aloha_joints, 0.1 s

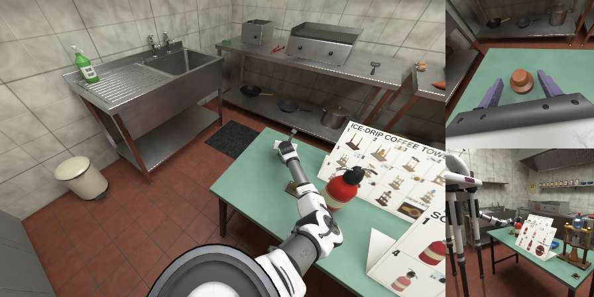R joints 71 60 -83 64 -149 31 35, 895 -435 807, 76 -34 -55, -40 -91 1, 72. Torso joints 682. Base. Head -7 46. Camera 250 -10 1475, 69 -8 -72, -12 -99 0
[1.240, 1.052, -1.443, 1.125, -2.600, 0.542, 0.603, 0.65, 0.682, 0.000, 0.000, 0.000, -0.122, 0.799]

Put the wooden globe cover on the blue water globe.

[1.190, 1.060, -1.436, 1.041, -2.578, 0.500, 0.588, 0.65, 0.682, 0.000, 0.000, 0.000, -0.124, 0.798]
